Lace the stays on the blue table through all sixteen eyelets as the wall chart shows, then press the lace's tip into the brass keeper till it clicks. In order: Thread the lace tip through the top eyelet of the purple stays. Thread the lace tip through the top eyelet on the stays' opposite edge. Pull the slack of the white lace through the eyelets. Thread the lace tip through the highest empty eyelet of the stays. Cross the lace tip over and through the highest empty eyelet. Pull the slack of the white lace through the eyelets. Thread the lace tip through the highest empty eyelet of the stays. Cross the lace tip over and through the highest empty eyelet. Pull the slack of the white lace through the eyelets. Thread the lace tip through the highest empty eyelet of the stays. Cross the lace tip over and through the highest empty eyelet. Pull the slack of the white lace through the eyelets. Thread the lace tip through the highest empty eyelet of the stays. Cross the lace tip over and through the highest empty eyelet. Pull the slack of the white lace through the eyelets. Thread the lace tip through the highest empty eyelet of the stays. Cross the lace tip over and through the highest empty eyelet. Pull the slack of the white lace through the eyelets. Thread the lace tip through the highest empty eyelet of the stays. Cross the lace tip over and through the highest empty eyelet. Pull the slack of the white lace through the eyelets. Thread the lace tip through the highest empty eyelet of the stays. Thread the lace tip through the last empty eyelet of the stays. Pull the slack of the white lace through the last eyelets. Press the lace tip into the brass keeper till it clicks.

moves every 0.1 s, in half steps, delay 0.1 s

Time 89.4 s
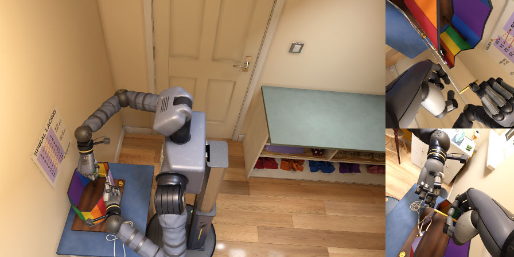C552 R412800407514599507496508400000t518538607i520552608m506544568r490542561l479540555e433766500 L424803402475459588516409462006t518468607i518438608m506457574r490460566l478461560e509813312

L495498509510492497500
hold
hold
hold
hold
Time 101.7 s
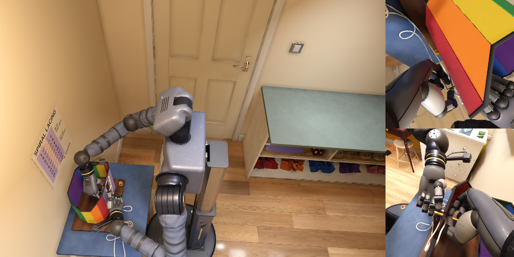C552 R415838403539591509497511401000t518537606i519552608m506544566r490541559l478541553e443795484 L421836405469471591506404472005t517468607i518438608m506457573r490459565l478460558e509816317

R497500500 L501500498m500500501r500501501
R482498501499502494500 L504500485l501500501
R466496501500502490500 L508498473
R459492501500502497500 L515486471
R460486499498500506500 L520470475503500500500
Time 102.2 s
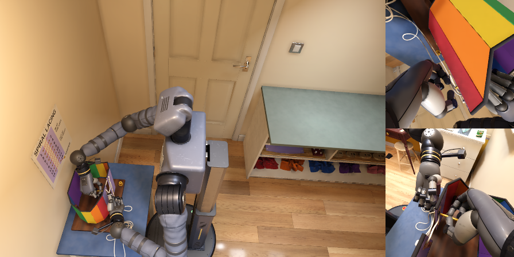C552 R410838403543590509496511401000t518537606i519552608m506544566r490541559l478541553e442794481 L423836401469472591506404472005t517468606i518438608m506457574r490460566l479461559e510815315

R471472505497498510500 L519448485508500503500
R484458508497498510500 L519430495511498506500e526488490
R495440509499500507500 L514416501514496508500
R505428509501502506500 L509410505515496509500
R512420507502502504500 L502412507515496509500
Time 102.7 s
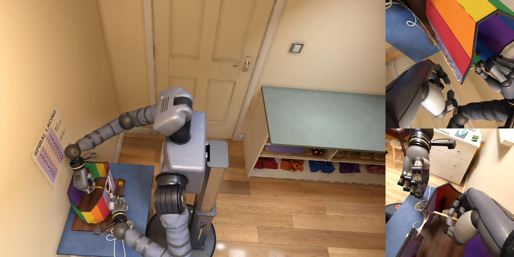C552 R405827404536593507496509401000t518537606i519552608m506544566r490541559l478541553e438789482 L427819398469463587510407464005t517468606i518438608m506457574r490460566l479461560e516811311

R515416507504500505500e484466523 L493418509514496508500
R515412507504500505500 L482434514511498506500
R515412509502500504500 L472450519
R514414508502502504500 L466462524
R514420508502500504500 L464468523
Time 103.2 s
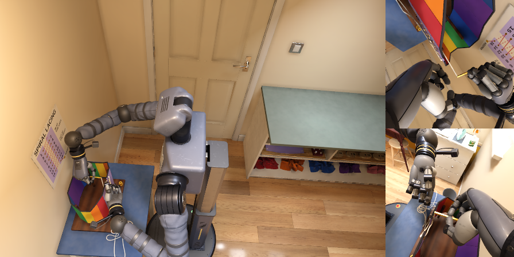C552 R409804407531595509495511401000t518537606i519552608m506544566r490541559l478541553e435781488 L423801402469454583516411457005t517468606i518438608m506457574r490460566l479461560e513812311

R509450505502500501500 L477482513
R504482501 L492494504
hold
hold
hold
